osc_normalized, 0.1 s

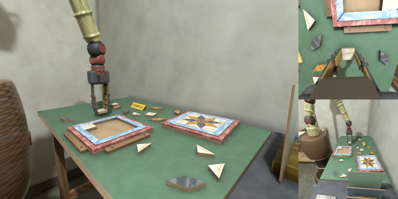R 495 151 865, 1 1 -100, -100 -6 -1, 44. Camera 206 -588 1059, 62 76 -20, 78 -63 0

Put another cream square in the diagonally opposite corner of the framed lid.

[-0.002, -0.116, 0.058, 0.000, 0.000, 0.000, 0.38]
